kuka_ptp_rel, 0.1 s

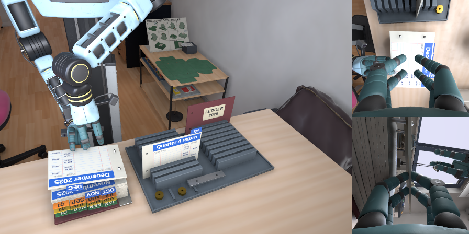R joints -6 -8 -24 50 19 53 -31, 464 -45 855, 99 12 12, -13 12 98, 0, tips 18 -8 129, 19 6 131, -19 6 130, -19 -8 130. L joints 89 -4 -124 55 -73 67 63, 524 9 943, -1 9 -100, 99 14 0, 15, tips 19 16 131, 19 -16 131, -19 -16 131, -19 16 131. Torso joints 831. Base. Camera 1111 73 1438, -77 23 -59, 25 97 6

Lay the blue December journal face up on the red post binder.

R: PTP_REL {A1 -0.27, A2 0.02, A3 0.09, A4 0.44, A5 0.09, A6 -0.60, A7 -0.16}
R: GRIP(0.6)
L: PTP_REL {A1 1.65, A2 0.95, A3 0.52, A4 1.81, A5 0.33, A6 0.76, A7 0.40}
